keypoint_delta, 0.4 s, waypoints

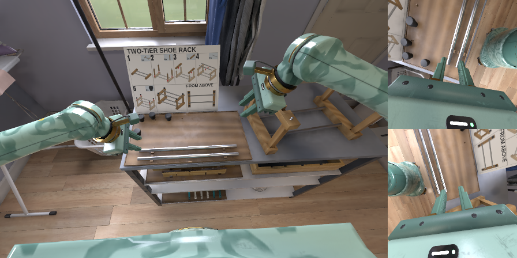R 158 352 339, -34 91 23, -1 -25 97, 29. L -199 470 283, 28 92 26, 11 24 -96, 29. Base. Camera 595, 0 81 59, 100 0 0

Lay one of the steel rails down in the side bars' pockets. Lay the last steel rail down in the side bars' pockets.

R483653525508496443504519446 L504535523506495442509519445 B500500500
